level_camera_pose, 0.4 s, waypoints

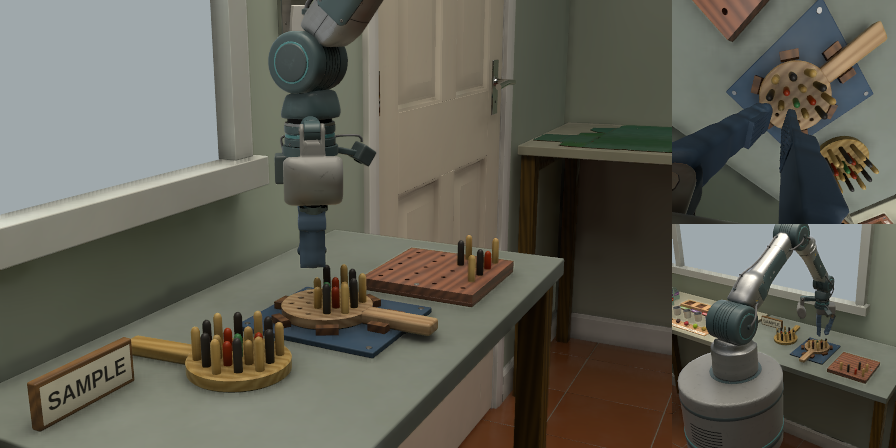R -36 299 1010, 0 100 -2, 6 -2 -100, 16. Base. Camera 1200, 0 25 97, 100 2 0
R491575503500600498506498400016 B500500500

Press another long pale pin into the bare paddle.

R530574517500600499496499400017
